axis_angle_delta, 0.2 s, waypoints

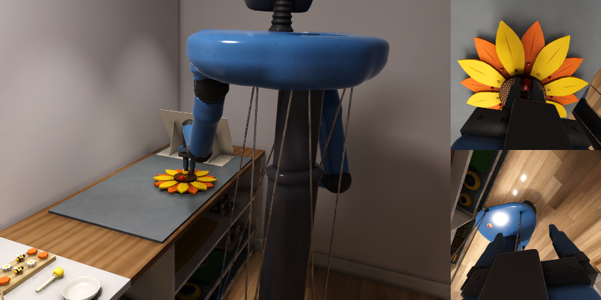R 240 -215 769, 0 0 -100, 0 -100 0, 94. L 601 115 813, 0 0 -100, -72 -69 0, 23. Base. Camera -1100 683 1527, 87 -39 -32, -40 -92 4

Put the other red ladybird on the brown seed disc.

right position: 0.0 0.0 0.0
left position: 0.0 0.0 0.0; gripper: 1.4
base: 0.0 0.0 0.0
